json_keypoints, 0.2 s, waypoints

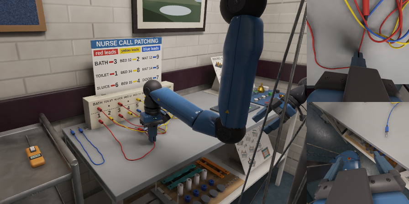R 285 34 882, -6 68 -73, 100 9 0, 94. L 235 480 806, 3 1 -100, 57 -82 1, 3. Base. Camera -560 358 1269, 93 14 -35, 15 -99 0
{"right": {"points": [292.1, -47.5, 969.5, 227.8, 28.7, 881.7, 341.3, 39.2, 881.7]}, "left": {"points": [231.4, 478.4, 926.2, 241.6, 470.5, 806.4, 228.7, 489.3, 806.2]}, "base": [0.0, 0.0, 0.000]}

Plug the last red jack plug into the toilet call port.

{"right": {"points": [292.0, -47.6, 969.5, 227.7, 28.7, 881.7, 341.3, 39.2, 881.7]}, "left": {"points": [227.2, 476.1, 926.0, 235.8, 469.1, 806.1, 224.7, 485.8, 806.0]}, "base": [-0.1, -0.2, 0.000]}
